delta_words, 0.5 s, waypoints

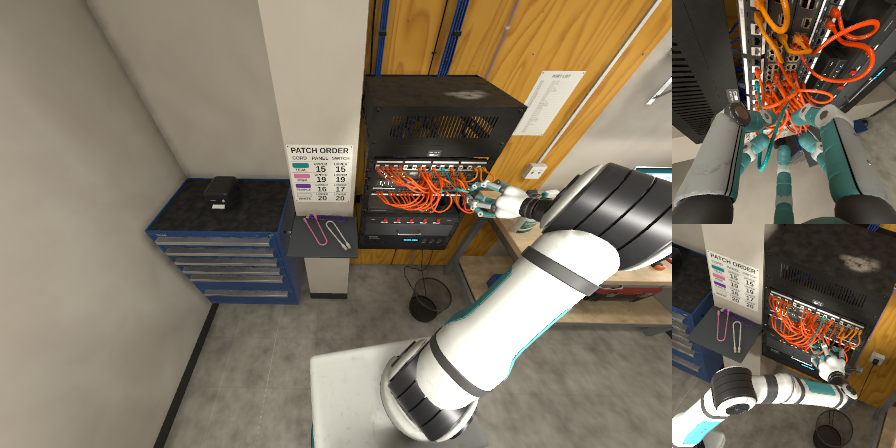R 478 491 602, -45 37 81, -59 56 -58, 39, tips 0 -28 146, 26 -9 147, 16 22 147, -16 22 147, -26 -8 146. Base. Camera 1813, 0 73 69, 100 0 0

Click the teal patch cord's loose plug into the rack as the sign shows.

R left 28 down 6 away 28 tipaway 0 close 1t500500500i500501500m500500500r500500500l500500500 B500500500
